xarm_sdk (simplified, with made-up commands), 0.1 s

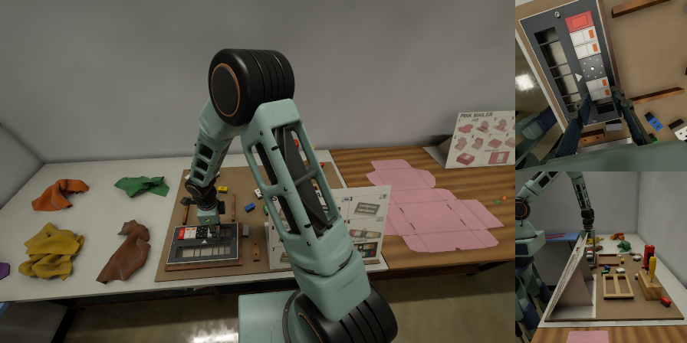R 365 260 82, 0 0 -100, 100 0 0, 43. Base. Camera 0 129 780, 69 -5 -73, -8 -100 0
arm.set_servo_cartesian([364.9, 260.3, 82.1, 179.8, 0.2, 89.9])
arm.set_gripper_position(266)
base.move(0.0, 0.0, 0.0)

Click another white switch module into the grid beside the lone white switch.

arm.set_servo_cartesian([364.9, 260.2, 82.0, 179.8, 0.2, 89.9])
arm.set_gripper_position(360)
base.move(0.1, -0.1, 0.0)
